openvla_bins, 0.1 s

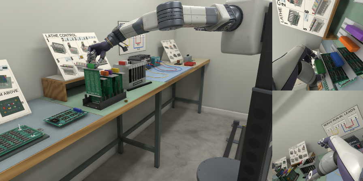R 505 -487 1499, -78 40 -48, -63 -50 60, 96, tips 15 -12 123, 21 106 124, 4 106 125, -13 107 122, -28 104 102. L -226 -130 1003, -34 89 -30, 85 15 -51, 26, tips 16 -18 124, 16 -74 125, 7 -44 66, -10 -40 59, -21 -40 53. Base. Camera 1216, -1 -96 -29

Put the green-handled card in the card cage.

128 128 128 128 128 128 255 128 128 128 128 128 128 128 128 128 128 128 128 128 128 128 128 111 122 128 128 127 31 128 128 128 128 128 128 128 128 128 128 128 128 128 128 128 128 128 128
